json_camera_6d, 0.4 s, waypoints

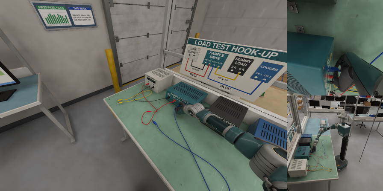R 288 73 783, -13 -53 84, -7 85 52, 0, tips 14 37 105, 18 58 109, 7 46 62, -10 43 55, -22 42 50. Base. Head 20 40. Camera 609, 0 -77 -64
{"arm": {"position": [0.288, 0.073, 0.783], "rotation": [0.988, -0.010, 0.152, -0.072, 0.850, 0.522], "gripper": 0.000, "thumb": [0.014, 0.037, 0.105], "index": [0.018, 0.058, 0.109], "middle": [0.007, 0.046, 0.062], "ring": [-0.010, 0.043, 0.055], "little": [-0.022, 0.042, 0.050]}, "base": [0.000, 0.000, 0.000], "head": [0.349, 0.696]}

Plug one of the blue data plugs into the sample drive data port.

{"arm": {"position": [0.294, 0.069, 0.785], "rotation": [0.989, -0.013, 0.144, -0.066, 0.848, 0.527], "gripper": 0.000, "thumb": [0.020, 0.056, 0.094], "index": [0.023, 0.038, 0.095], "middle": [0.007, 0.045, 0.063], "ring": [-0.010, 0.043, 0.056], "little": [-0.021, 0.042, 0.050]}, "base": [0.000, 0.000, -0.001], "head": [0.346, 0.697]}
